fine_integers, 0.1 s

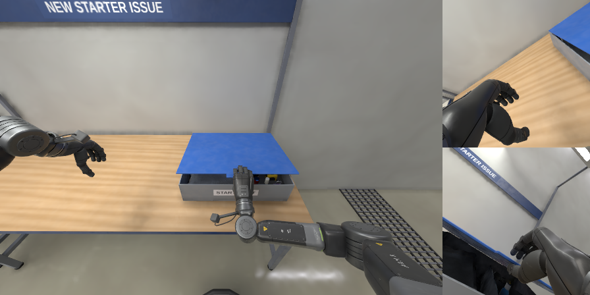R 506 -64 216, 89 0 -45, 45 0 89, 15, tips 15 31 125, 21 62 126, 4 62 126, -12 62 122, -27 64 109. L 449 445 326, 0 -1 -100, -99 -17 0, 59, tips 15 -10 124, 21 -84 125, 4 -84 126, -12 -85 122, -28 -87 109. Base. Head 0 38. Camera 78 2 700, 79 0 -62, 0 -100 0
50572,-6359,21557,15425,15422,9514,1541,1506,3126,12466,2103,6157,12579,401,6178,12558,-1228,6248,12169,-2738,6436,10938,44926,44533,32557,23996,-20204,55,5937,1488,-982,12415,2142,-8402,12526,408,-8435,12555,-1240,-8474,12163,-2769,-8698,10938,0,0,0,13,6646

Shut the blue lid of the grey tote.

50420,-6358,20678,15381,15366,9566,48,1588,3589,12380,2101,6169,12583,403,6173,12561,-1226,6221,12166,-2742,6462,10936,44918,44547,32571,23997,-20203,56,5964,1493,-960,12414,2139,-8421,12527,411,-8453,12558,-1235,-8447,12160,-2792,-8670,10928,5,0,1,30,6638
